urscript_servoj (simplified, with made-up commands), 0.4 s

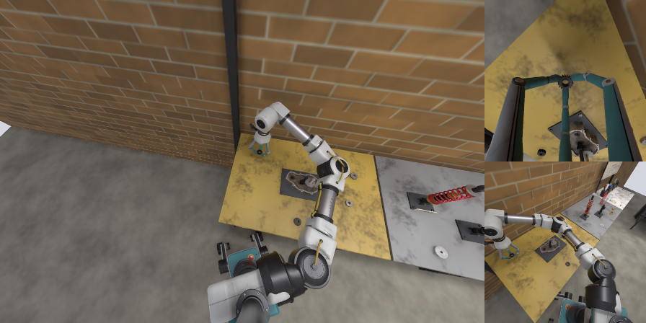R joints 96 47 -71 81 -97 103 -54, 641 -250 85, 1 0 -100, -6 -100 0, 25, tips 0 -18 199, 17 9 199, -16 10 199. Torso joints 207. Base. Camera 206 -24 926, 43 -12 -90, -27 -96 0
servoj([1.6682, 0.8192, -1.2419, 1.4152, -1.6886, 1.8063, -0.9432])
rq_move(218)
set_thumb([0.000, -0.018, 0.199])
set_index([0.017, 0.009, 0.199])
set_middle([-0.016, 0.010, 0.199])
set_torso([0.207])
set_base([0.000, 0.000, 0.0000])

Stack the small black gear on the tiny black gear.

servoj([1.6585, 1.1030, -1.1786, 1.6950, -1.5902, 1.8753, -0.7698])
rq_move(240)
set_thumb([0.000, -0.008, 0.196])
set_index([0.003, 0.002, 0.194])
set_middle([-0.002, 0.002, 0.194])
set_base([0.000, 0.000, 0.0001])
